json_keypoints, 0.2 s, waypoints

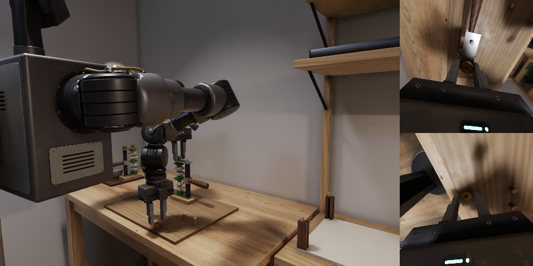R 352 -106 45, 0 0 -100, 96 -27 0, 36. L 607 -11 199, 0 0 -100, -97 23 0, 31. Base. Camera -258 -667 418, 84 53 -11, 53 -84 -2
{"right": {"points": [351.6, -106.2, 165.2, 325.3, -98.4, 45.1, 379.0, -113.6, 45.3]}, "left": {"points": [606.9, -10.6, 318.6, 582.2, -5.1, 198.6, 631.5, -16.5, 198.6]}, "base": [0.0, 0.0, 0.000]}

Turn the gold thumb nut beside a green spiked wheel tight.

{"right": {"points": [351.9, -105.7, 165.3, 325.6, -98.0, 45.2, 379.3, -113.2, 45.4]}, "left": {"points": [606.7, -10.0, 318.2, 583.0, -18.4, 198.2, 630.8, -1.4, 198.3]}}
